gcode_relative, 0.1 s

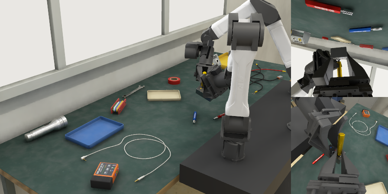R 337 8 142, -33 72 -61, 88 46 7, 14. L 308 12 102, 87 -25 -43, 13 95 -29, 40. Camera -306 1168 649, 58 -71 -40, -78 -63 -1

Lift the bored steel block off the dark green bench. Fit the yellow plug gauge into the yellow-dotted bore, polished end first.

T1 G91 G1 X0.0 Y0.0 Z0.0 A0.0 B0.0 C0.0 S29.3
T2 G91 G1 X0.0 Y0.0 Z0.0 A0.0 B0.0 C0.0 S29.6
